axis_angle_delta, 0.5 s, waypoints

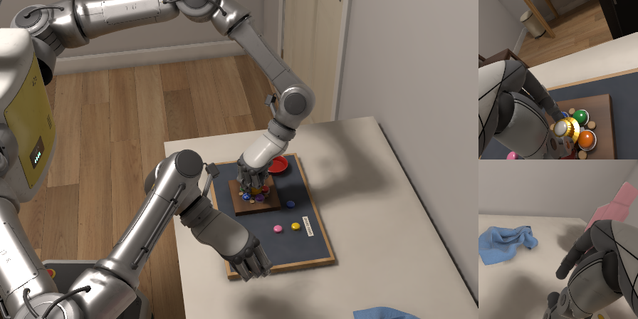R 606 -311 161, 35 -5 -93, 67 -68 29, 9, tips 17 32 122, 18 69 124, 7 47 80, -11 44 71. L 603 15 63, 0 1 -100, 77 63 0, 11, tips 15 -32 134, 17 -69 136, 7 -48 68, -11 -47 60. Base. Camera 607 -1010 1082, -3 74 -68, 100 2 -2

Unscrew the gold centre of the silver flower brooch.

right position: 0.0 0.0 0.0; gripper: 0.9; thumb: 0.0 0.0 0.0; index: -0.1 0.0 0.0; middle: 0.0 0.0 0.0; ring: 0.0 0.0 -0.1
left position: 0.0 0.0 0.0; rotation: 0.00 -0.01 1.00 68.3; gripper: 0.0; thumb: 0.2 -1.8 -0.5; index: 0.3 1.9 -0.6; middle: 0.0 0.0 0.0; ring: 0.0 0.0 0.0
base: 0.0 0.0 0.0
